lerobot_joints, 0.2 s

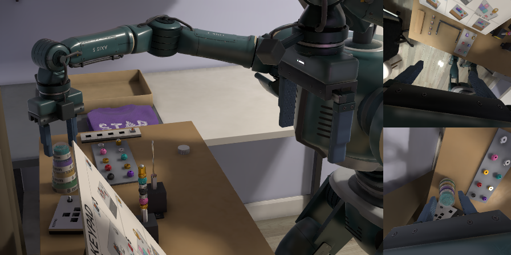R joints 102 29 -100 54 -79 92 -90, 607 -258 105, 1 0 -100, -92 -40 -1, 53. L joints -17 128 51 99 132 -108 38, 351 301 329, 0 0 -100, 0 -100 0, 110. Torso joints 316. Base. Camera 763 872 654, -35 -84 -42, -92 39 0
{"right_j1.pos": 102.0, "right_j2.pos": 29.4, "right_j3.pos": -100.4, "right_j4.pos": 54.3, "right_j5.pos": -78.8, "right_j6.pos": 92.1, "right_j7.pos": -89.6, "right_grip.pos": 48, "left_j1.pos": -16.9, "left_j2.pos": 127.9, "left_j3.pos": 50.8, "left_j4.pos": 98.8, "left_j5.pos": 132.4, "left_j6.pos": -107.9, "left_j7.pos": 38.4, "left_grip.pos": 100, "t1.pos": 316.2, "forward.pos": 0.0, "left.pos": 0.0, "turn_left.pos": 0.0}

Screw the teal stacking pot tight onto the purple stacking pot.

{"right_j1.pos": 102.0, "right_j2.pos": 29.3, "right_j3.pos": -100.4, "right_j4.pos": 54.2, "right_j5.pos": -78.8, "right_j6.pos": 92.1, "right_j7.pos": -89.5, "right_grip.pos": 24, "left_j1.pos": -16.9, "left_j2.pos": 127.9, "left_j3.pos": 50.8, "left_j4.pos": 98.8, "left_j5.pos": 132.4, "left_j6.pos": -107.9, "left_j7.pos": 38.4, "left_grip.pos": 100, "t1.pos": 316.2, "forward.pos": 0.0, "left.pos": 0.0, "turn_left.pos": 0.0}
